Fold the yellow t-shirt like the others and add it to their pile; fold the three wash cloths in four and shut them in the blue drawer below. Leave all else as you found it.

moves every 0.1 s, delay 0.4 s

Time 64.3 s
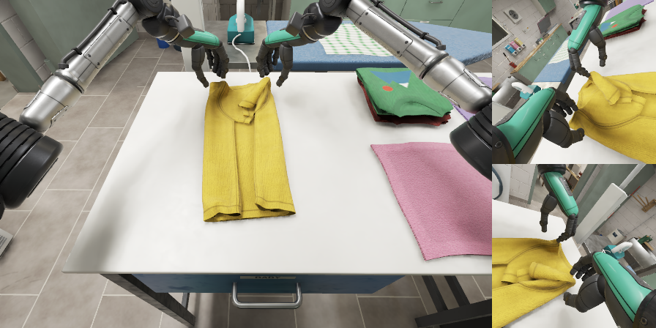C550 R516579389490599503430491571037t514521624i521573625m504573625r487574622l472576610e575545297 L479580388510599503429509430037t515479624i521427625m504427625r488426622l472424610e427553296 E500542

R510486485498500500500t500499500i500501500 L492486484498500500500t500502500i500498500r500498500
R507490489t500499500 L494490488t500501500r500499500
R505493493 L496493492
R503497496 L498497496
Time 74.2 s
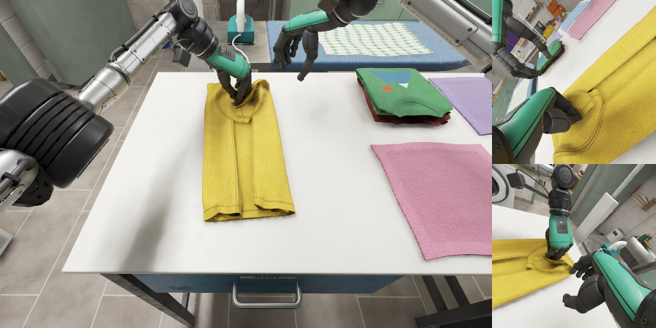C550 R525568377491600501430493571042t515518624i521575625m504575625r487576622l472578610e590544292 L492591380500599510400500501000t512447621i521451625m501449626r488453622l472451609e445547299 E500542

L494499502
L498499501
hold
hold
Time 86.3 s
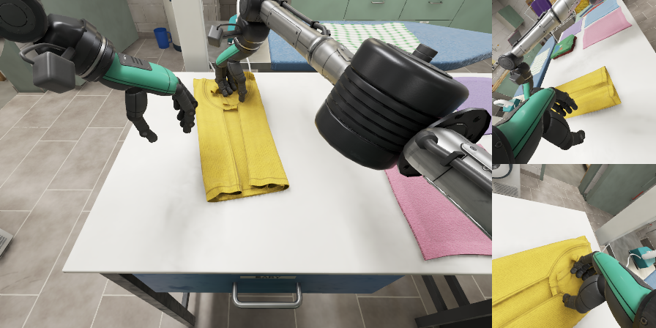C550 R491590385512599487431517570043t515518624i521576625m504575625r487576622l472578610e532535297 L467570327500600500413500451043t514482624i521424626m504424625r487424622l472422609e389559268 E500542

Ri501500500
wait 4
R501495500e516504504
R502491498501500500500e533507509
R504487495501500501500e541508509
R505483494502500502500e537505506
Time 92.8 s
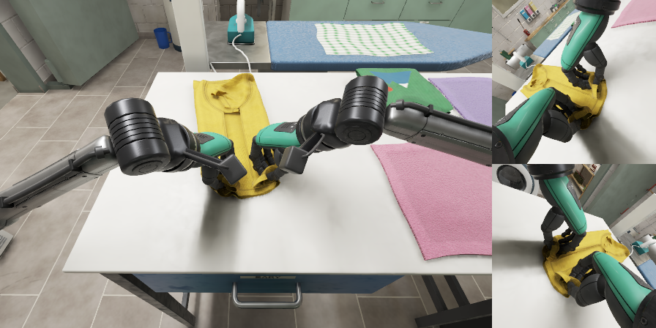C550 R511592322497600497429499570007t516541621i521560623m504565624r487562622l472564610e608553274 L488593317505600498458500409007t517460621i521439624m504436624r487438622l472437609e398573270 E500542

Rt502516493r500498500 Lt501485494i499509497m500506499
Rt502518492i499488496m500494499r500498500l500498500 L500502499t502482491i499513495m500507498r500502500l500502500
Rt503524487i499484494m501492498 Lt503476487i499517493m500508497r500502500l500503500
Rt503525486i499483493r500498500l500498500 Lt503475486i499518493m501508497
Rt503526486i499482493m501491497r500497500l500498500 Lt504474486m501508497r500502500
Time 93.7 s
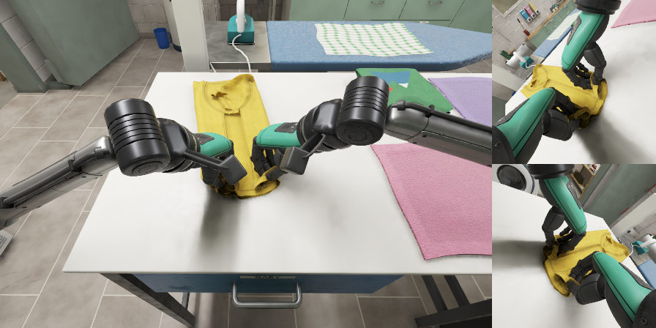C550 R511593322497600497429500570000t517544621i522559624m505559624r487557622l473559610e609553274 L488593316505600498458500409000t516456621i520441625m504442623r487443622l472442609e398573269 E500542

Rt503528485m500491497l500499500 Lt503473485i496520492m501509497r500502500
Rt503528484i498479491m500490496r500498499 Ll500501500
Rt503529484l500499500 Lt503472485i494520492m500510496r500502500
Rr500498499 Ll500502500
Lt504473485i495520491
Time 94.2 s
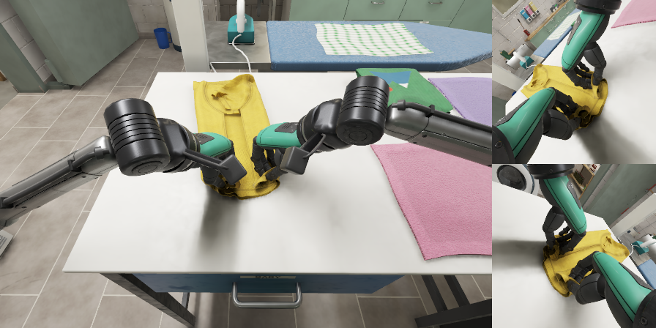C550 R511592322497600497429500570000t517543621i522559625m504558624r487555622l472556610e609553274 L488593317505600498458500409000t517456621i525442625m504443624r487445621l472444609e398573270 E500542

Li500523490m501511496r500502500
Li500524490
Lt503474484m502511495l501501500
Lr500501500
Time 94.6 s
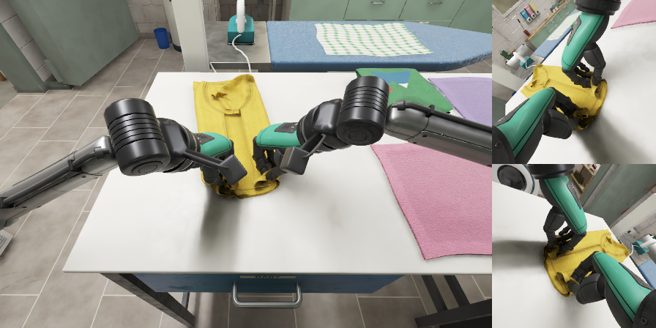C550 R511592322497600497429500570000t514544621i516559625m503557624r487554622l472555610e609553274 L488593316505600498458501409000t514453621i519441626m503442625r487447622l472446609e398573270 E500542

Ll500501500
Lt505474485i500525489m501511495
hold
Li499525489
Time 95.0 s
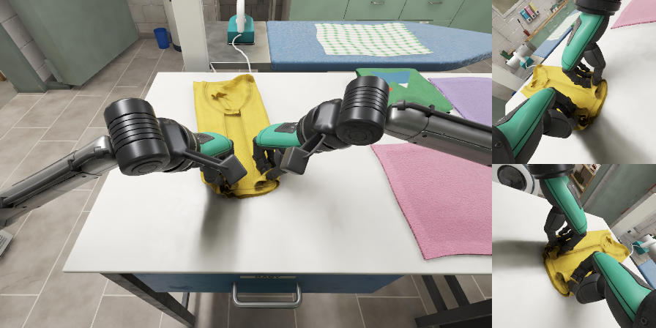C550 R511592321497600497429500570000t514544621i516559625m503557624r487554622l472555610e609553274 L488592316505600498458501409000t515452621i520441626m503444625r487449622l472447609e398573270 E500542

Lt503473484r500501500
hold
L499503500
hold
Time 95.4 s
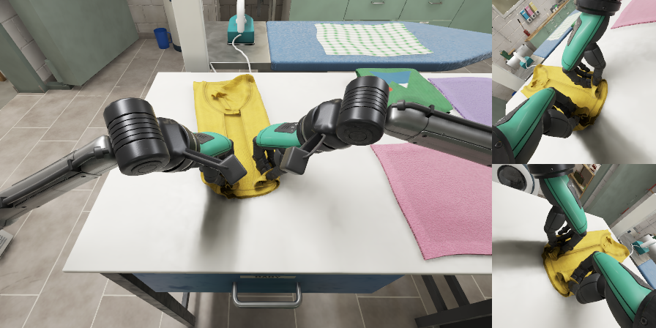C550 R511592321497600497429500570000t514544621i516559625m503557624r487554622l472555610e609553274 L488592317505600498458501409000t517452621i524441626m504444625r487449622l472448609e398573270 E500542

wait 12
R501501500 L499501500e498496501
R502498499499501499500 L499498499499501501500
R502494497498502499500 L499494498498502501500l500501500
R502490495498502499500l500499500 L500490497498502501500
R501488494499502499500 L500488497498503501500
R501490494499502498500 L500489497498503501500
R501492493498502498500 L500491496498503501500
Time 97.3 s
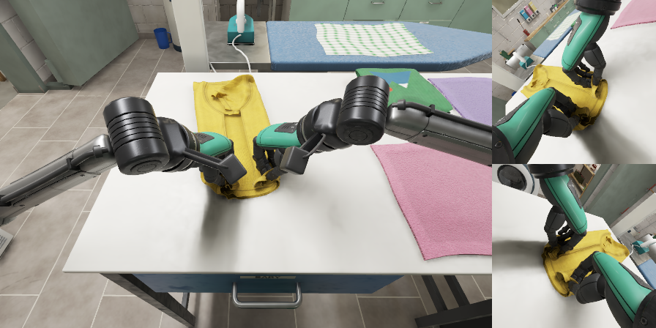C550 R511592321497600496429501571000t515544621i516559625m503557624r487554621l472555610e609552274 L488592316504600497457500410000t517452621i523440626m504445625r487450622l472448609e398571270 E500542

R501494492498502498500 L500494495498504501500
R501494490498503498500 L500495494498505501500
R501495489498503498500 L499495493497505501500
R501495488497503498500 L499495492497506502500
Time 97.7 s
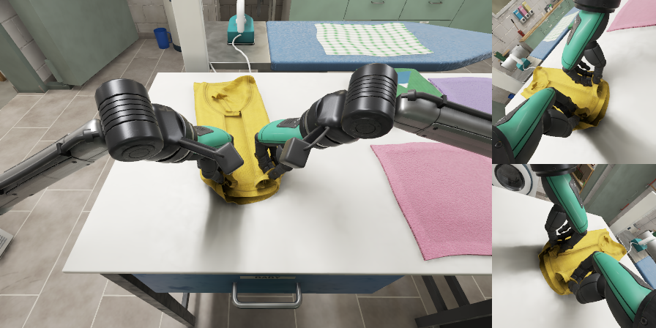C550 R512588319499600495431503572000t515544621i516559625m503557624r487554621l472554610e609551275 L488588315503600495454497411000t517452621i523440626m504445625r487450622l472449609e398570272 E500542

R502496487497503498500 L500495492497506502500
R502496487498503498500 L500496492497506502500i497525489
R502496488498503498500 L500496492497505501500
R502497489498503498500 L499497492498505501500
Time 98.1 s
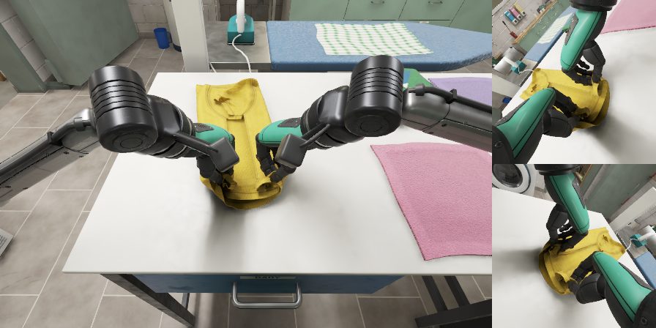C550 R512586315501600492434507575000t515544621i516559625m503557624r487554621l472554610e608550275 L488586312501600491449493414000t517452621i523440626m504445625r487450622l472449609e398569273 E500542

R502498491498502498500 L499497493499504501500m501511495
R501498493498501499500 L500498495499503501500i499526489
R501498495499501499500 L500499497499502501500
hold
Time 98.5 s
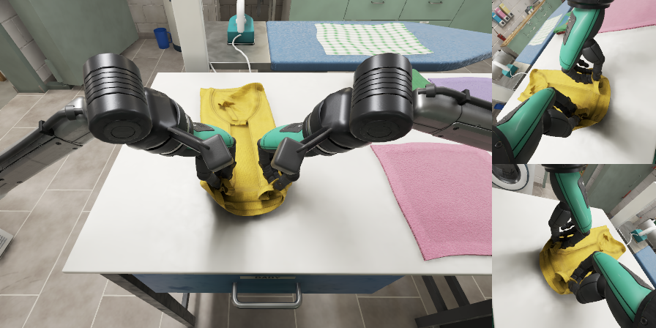C550 R513584310503599488438511577000t515544621i516559625m503557624r487554621l472554610e608549275 L488584309498599487442488419000t516452621i521440627m503445625r487450622l472449609e399568274 E500542

Rr501499500 Lt504473484
Li498526488r500501500
hold
Rr500499500
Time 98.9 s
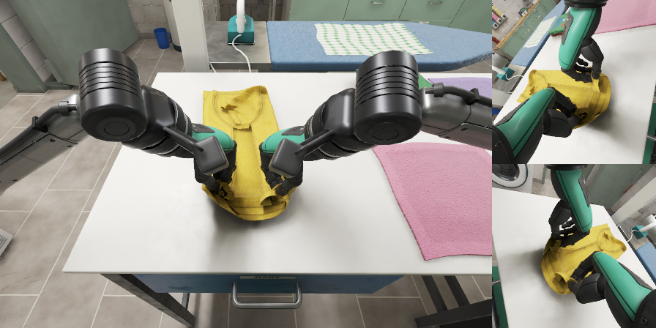C550 R514583307505599486440514578000t515544621i516559625m503557624r487554621l472554610e608549276 L487583307496599486439487422000t516452621i521440627m503445625r487450622l472449609e399567274 E500542

hold
Lt502473484
hold
hold
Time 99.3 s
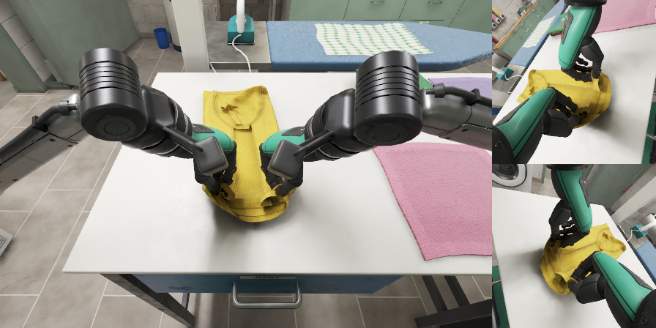C550 R514583306505599486440514579000t515544621i516559625m503557624r488553622l472554610e608549276 L487583307495599486438486422000t518452621i525440627m503448624r487451622l472449609e399567274 E500542

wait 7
R499496502499499499500 L500495501499499501500
R499491505498497499500e496493506 L500490503498498501500
R499485510497496498500 L500484507497496502500
R499481513496495497500m501491496 L500481509496495503500
R498479515495495496500 L500479510495495504500
R498480517495496496500 L500480512495496504500e510482517
R498481519496498496500 L499481515495498503500e506476516
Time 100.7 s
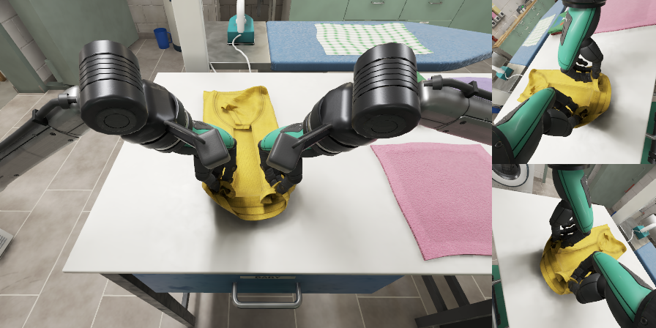C550 R514582307506599485439516577000t515544621i516559625m503557624r488553622l472554610e608548277 L487582307495599485440485422000t518451621i525440627m503448624r487451622l472449609e400567276 E500542

R498483521496500496500 L499483518495499503500e503472514
R497484524496500496500m501491496 L499484523495500503500e505474513
R497484528496500496500 L499484528496500503500e507472513
R497485531496500496500i504478491 L498485531495500503500e509473512
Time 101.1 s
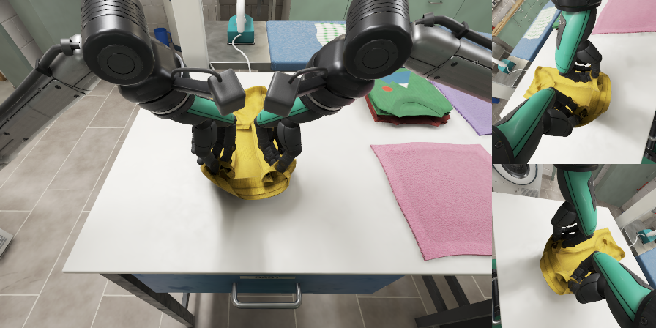C550 R513573314513597478434525571000t515544621i516559625m504557624r488553622l472554610e601543284 L487573312491597477446476419000t518451621i525440627m503448624r487451622l472449609e405559284 E500542

R497486534496500496500 L497485534495500503500e513478512
R497487535497500496500t505529484 L498486536496500502500
R497490534497500496500m501491496r500499500 L498490535497500502500
R497492533 L498492534498500502500
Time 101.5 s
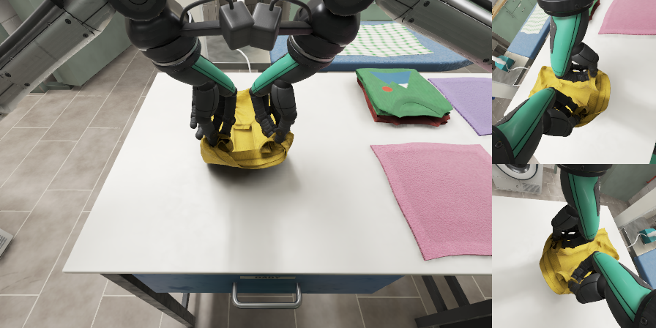C550 R512567323518595473436532570000t515544621i516559625m504557624r488553622l472554610e595540289 L486567320487595471448468421000t518451621i525440627m503448624r487451622l472449609e407550289 E500542

R498495532499500499500i504477491m501490496 L497495533
R498498532t505529483l500499500 L497498532
R498501532501500500500r500499500 L497502532
R497504532502500501500t505530483i504477490m500490495 L498504532502500499500
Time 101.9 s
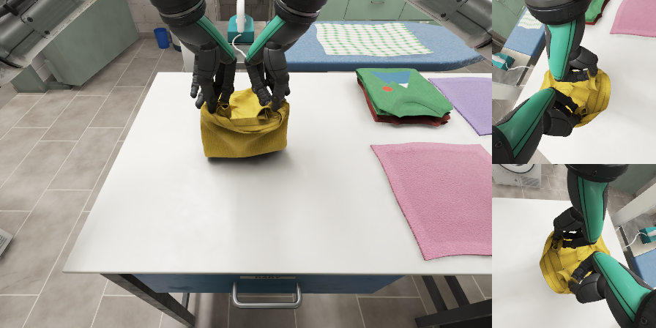C550 R511562337523592468438539568000t515544622i516559625m504557625r488553622l472554610e584535295 L485561334483592464449461423000t518451621i525440627m503448624r487451622l472449609e414543293 E500542

R498506533503500501500 L497507532
R498508533503500502500 L497508532503500499500
R498509532503500502500t503530483i500476490r500499500l500499500 L497509532504500498500
R497511530503500503500m501491496 L498510530504500498500
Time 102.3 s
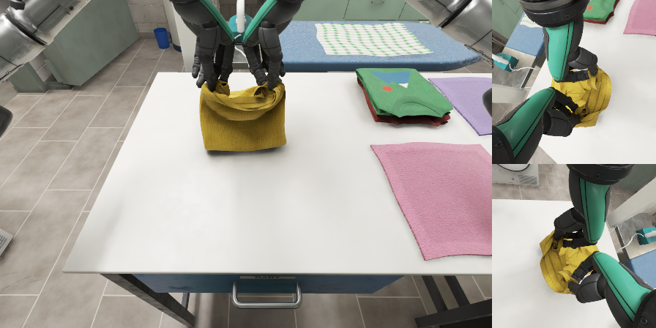C550 R510561352524591467438541567000t515544622i516559625m504556625r488552622l472554610e573533299 L484561350482591463449460424000t518451621i525440627m503448624r487451622l472449609e422539297 E500542

R497511529504500503500 L497511529504500498500
R498512526504500503500i499475489 L498512526504500498500
R499511524504500503500t503531482m501491495 L498512523504500497500
R499513521504500503500l500499500 L498514520505500497500
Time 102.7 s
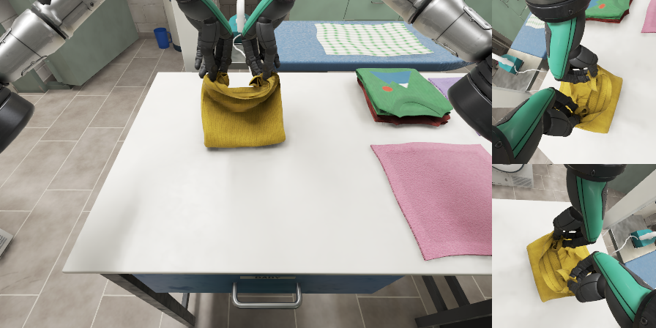C550 R509564364522593469437537568000t517545622i521559626m503555624r488551622l472553610e566532300 L483564362484593466449463423000t518451621i525440627m503448624r487451622l472449609e427538298 E500542

R499515519505501504500 L498515519506500497500
R499518518506501504500 L498518518506500496500
R500519517506500505500 L498519517507499496500
R500519515506500505500 L498520515507499496500
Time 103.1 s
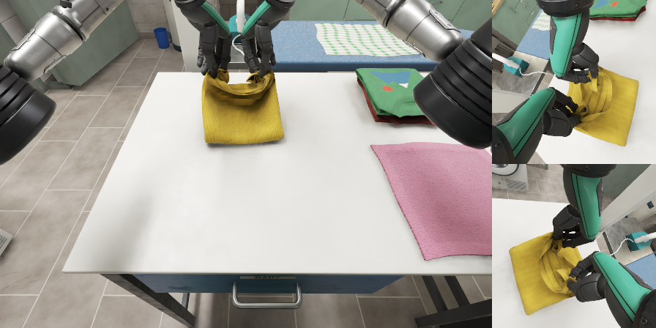C550 R508569375518595473436532570000t518545622i522559626m504554625r488550622l472552610e557532301 L482569373487595470447468421000t518451621i525440627m503448624r487451622l472449609e433538300 E500542

R499518513506500505500 L498517513506500496500
R499513510505500504500 L499514509505500497500
R500509506503500503500 L499509506504500498500
R500504503
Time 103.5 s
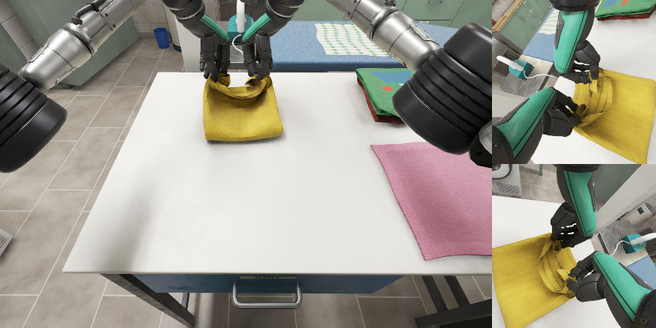C550 R508576383512597480434523572000t518545622i522559626m504554625r488550622l472552610e553535301 L482576381492597478446477419000t518451621i525440627m503449624r487451622l472449609e434541299 E500542

hold
hold
L500500500
hold
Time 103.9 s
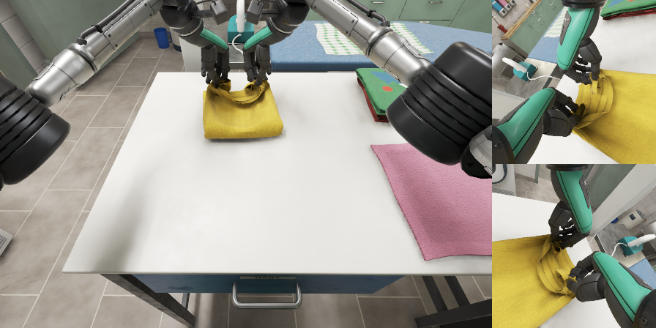C550 R507582387506599486433515573000t518545622i522559626m504554625r488550622l472552610e553538301 L481582385496599485445485418000t518451621i525440627m503449624r487451622l472449609e432545299 E500542

hold
hold
hold
hold
hold
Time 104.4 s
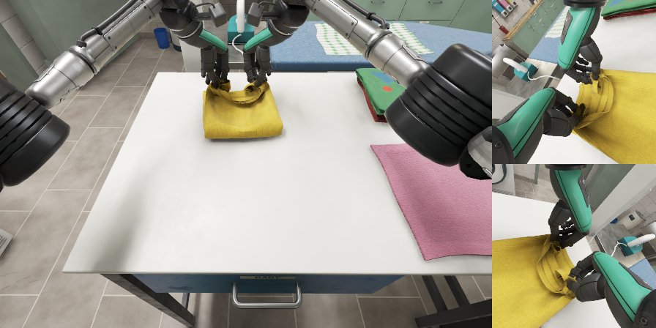C550 R507583388506599486433514573000t518545622i522559626m504554625r488550622l472552610e553538301 L481583386496599486445486418000t518451621i525440627m503449624r487451622l472449609e432545299 E500542

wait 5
R500500500501500501500t502527485i498477490m501492496l500501500 L500500500501500499500t501476486i495524490m501506497r500499500
R500500501502500501500t499514493i498485494m500496498r500503500l500504500 L500500501t499489495i496516494m501501499r500496500l500497500
R501500502502500502500t498494501i501498498m500504500r500508500l500508500 L500500502503500498500t498509502i498503498m501493501r500490500l500490500
R500500502503500503500t498491502i502499499m500504501e511501500 L500500502504500497500t498512503i500504498m501494501r500493500l500493500
R500500502504500503500t498484502i502505499m500510500r500508499l500507500 L499501502504500497500t497520503i498499498m500489501r500490500l500491500
R501500503504500503500t498489502i501503501m500504501r500504500 L499500503504500497500t498514503i499500499m500494501r500497500l500497500
R500500504504500504500t500491500i500507500m500507500r500508500l501507500 L499499504504500497500t499510501i500494500m500493501r500493500l500493500
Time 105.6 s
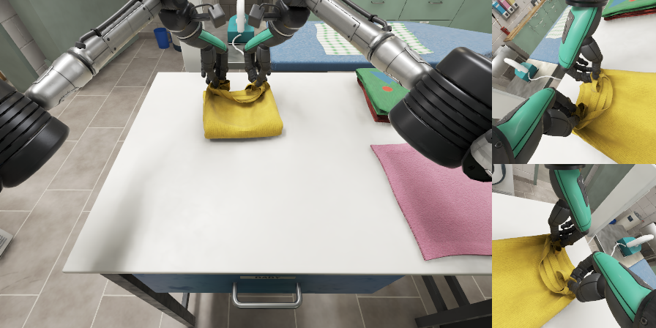C550 R507583388505599488433512573000t517544622i519559626m504555625r488552622l472554610e554539301 L481583386497599487445487417000t518451621i522439627m504448624r487449622l472447609e432546299 E500542

R500499505504500504500t500498500i500502500m500502500r500505500 L499499505505500497500t500502500i500497500m500498500r500497500l501496500
R500499506504500504500t500495500i500506500m500506500r500508500l500508500 L499499506505500497500t500505500i500492501m500494500r500492500l501492500
R500498506504500504500t500498500i500502500m500502500r500503500l500504500 L498499506505500497500t501500500i500497501m500499500r500498500l500498500
R500498506504500504500t500494500i500506500m500506500r500506500l500506500 L499498506505500497500t500505500i500493500m500494500r500494500l500494500
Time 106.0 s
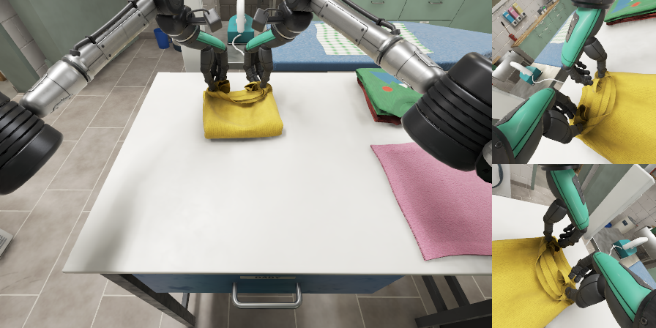C550 R507583390500600494433505574019t515529624i521563626m504563625r488562622l472563610e560541301 L481583388502600493445496417018t515471625i521439625m504437626r487438622l472437609e428548297 E500542

R500497505504500504500t500498500i500502500m500502500r500501500l500502500 L499497505505500497500t500501500i500499500m500499500r500499500l500499500
R501495504504500504500t500496500i500504500m500504500r500504500l500504499 L499494503504500497500t500505500i500495500m500495500r500495500l500495500
R502491503504500503500r500502500 L498491502504500497500t500501500i500499500m500499500r500499500l500499500
R502487502503500503500t500497500i500503500m500503500r500503500l500503500 L497487502503500498500t500504500i500496500m500496500r500496500l500496500
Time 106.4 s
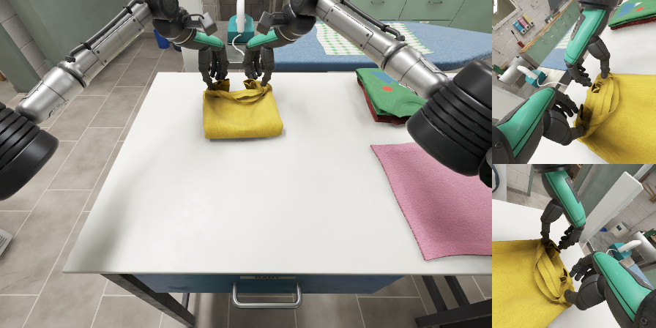C550 R507582393494600499433497574028t515525624i521568625m504568625r488569621l473571610e561542300 L481582391506600501445504417026t515474625i521432626m504433626r487432622l472430609e427550297 E500542

R502485502503500503500i500502500r500502500l500502500 L497485502503500498500t500501500i500499500m500499500r500499500l500499500
R502484502t500498500i500502500 L497484502t500503500i500498500m500497500r500497500l500497500
R503486501502500501500t500498500i500502500m500502500r500502500l500502500 L498486500502500499500m500499500r500499500
R503488497m500501500 L498487497t500503500i500498500m500498500r500498500l500498500
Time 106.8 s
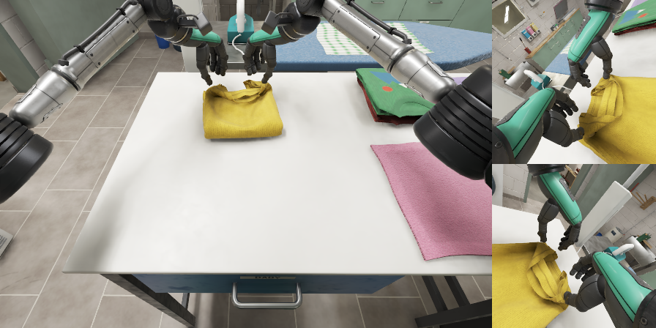C550 R507580394490599504433490574035t515522624i521572625m504572625r488572621l473574609e563543300 L480580392510599506445510417033t515477625i521429626m504429626r487429622l472427609e425551296 E500542

R504490493500500500500t500498500i500501500m500502500 L497490493
R505490487m500501500r500501500l500501500 L497490487i500498500m500498500r500498500l500498500
R506491481i500501500m500501500r500501500l500501500 L498491481499500500500t500501500
R507492475499500499500 L497491475t500501500e478502491
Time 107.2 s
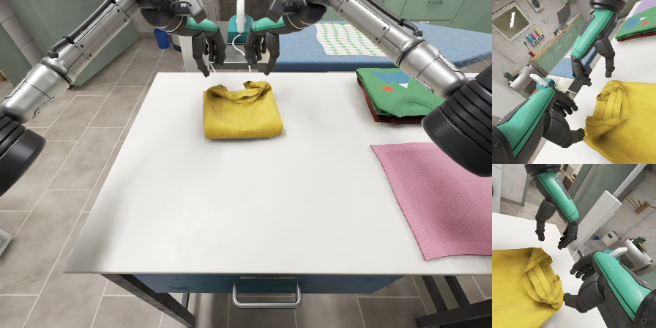C550 R508574395487599507433486573039t515520624i521574625m504574625r487575622l472577609e565542300 L479574393512599509445514418038t515480625i521427626m504427626r487426622l472424609e424549296 E500542

R507492472t501498500i500502500m500501500r500502500l500501500 L497491471499500501500t500502500i500499500m500499500r500499500l500499500e477501490
R508491469498500499500r500501500l500501500 L497492468498500501500i500499500m500499500r500498500l500499500e477502489
R508492468i500502500m500502500r500502500l500502500 L497492467498500501500i500499500m500499500l500499500e479502488
R508493467498500499500t500499500r500501500 L497493466t501502500i500498500m500498500l500498500
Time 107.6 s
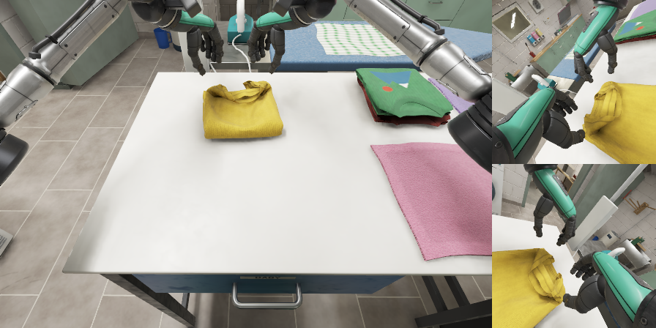C550 R510570389488599507433486573042t514518624i521575625m504575625r487576622l472578609e573543298 L478570387512599508445513417042t515481625i521425626m504425626r487424622l472422609e419550294 E500542

R507493467t500499500m500502500r500501500l500502500 L498492466499500501500r500499500
R507494468t500499500m500501500r500501500e524498487 L498495467498500501500
R507495471498499499500t500498500i500501500m500501500r500502500 L498495470t500502500i500498500m500499500r500498500l500498500
R506495475l500501500 L498495474l500499500
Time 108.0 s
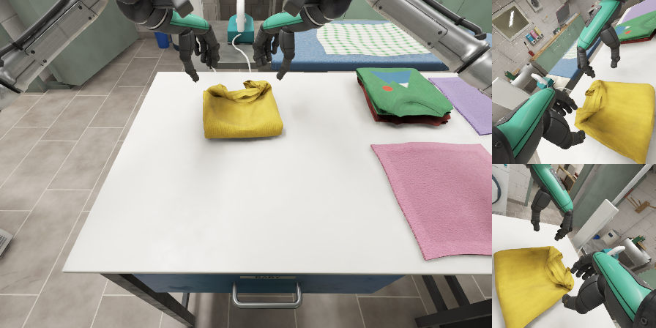C550 R514567376489599506433488574045t515517624i521577625m504577625r487578621l472580609e585544294 L477567374510599507445512417044t514483625i521424626m504423626r487423622l472421609e409551289 E500542

R504496479t500498500i500502500m500502500 L499496479498501500500m500498500r500498500l500498500
R503497484m500501500r500501500l500501500 L499497485
R502498490499500500500 L499498490499500501500
R501499495 L499499495
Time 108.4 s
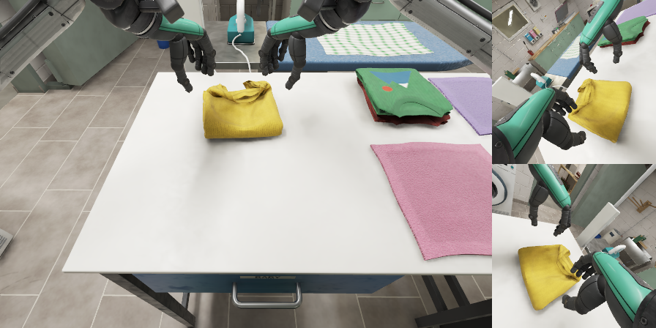C550 R517565364490599504433490573048t515515624i521578625m504578625r487579621l472581609e595543289 L476565361510599506445510417048t515485625i521422626m504422626r487421622l472419610e401552284 E500542

hold
R500500500
hold
Rt500499500i500501500m500501500r500501500l500501500 Lt500497500i500503500m500503500r500503500l500501500
